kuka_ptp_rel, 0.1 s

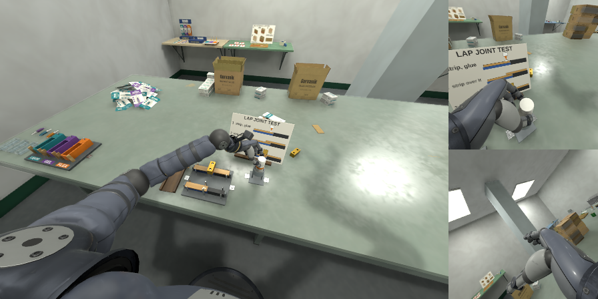R joints 96 47 -37 116 21 -90 114, 539 -278 716, 94 33 -2, 31 -88 37, 96, tips 15 -12 123, 21 106 124, 4 106 125, -13 107 122, -28 104 102. L joints 45 30 -50 99 55 -53 51, 567 1 128, -13 -63 -77, -98 21 0, 17, tips 15 -24 124, 15 -67 125, 7 -45 63, -10 -43 56, -22 -42 51. Torso joints 697. Base. Head 17 45. Camera 127 24 611, 67 21 -71, 30 -95 0

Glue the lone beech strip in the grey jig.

L: GRIP(2.6)
L: SET_thumb({thumb_x -0.9, thumb_y 7.0, thumb_z 1.0})
L: SET_index({index_x -2.0, index_y -6.0, index_z 1.0})
